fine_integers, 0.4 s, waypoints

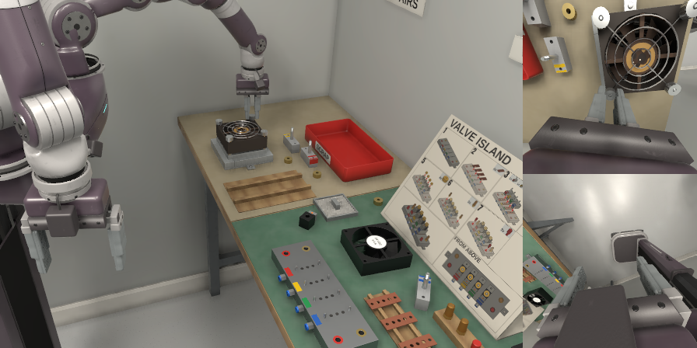R 218 -342 300, 0 0 -100, -100 -6 0, 94. L 454 523 101, 1 0 -100, -100 -6 -1, 18. Base. Camera 455 -880 799, 2 84 -55, 100 -1 2
21820,-34221,29982,-22915,21484,-78,9400,45438,52288,10109,-22854,21498,-55,1833,0,0,0

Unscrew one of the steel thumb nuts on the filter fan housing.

21795,-34253,29976,-22913,21482,-71,9400,45332,52183,10271,-30176,8594,15,0,4,3,-2
